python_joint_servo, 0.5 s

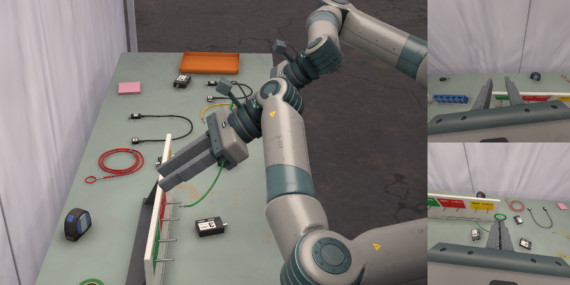R joints 98 46 -83 134 -127 93 -94, 626 -190 277, 77 0 -64, 0 -100 0, 3. L joints 94 34 -71 114 44 -105 -102, 726 195 355, 80 19 -57, 24 -97 1, 36. Torso joints 643. Base. Camera 512 1153 1055, 11 -84 -54, -99 -12 -1
right.servo_j([1.711, 0.799, -1.446, 2.342, -2.220, 1.621, -1.648])
right.gripper.move(0.003)
left.servo_j([1.638, 0.600, -1.236, 1.989, 0.772, -1.827, -1.772])
left.gripper.move(0.036)
torso.move(0.643)
base.move(0.000, 0.000, 0.000)

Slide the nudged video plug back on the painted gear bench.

right.servo_j([1.688, 0.594, -1.478, 2.360, -2.325, 1.725, -1.510])
right.gripper.move(0.000)
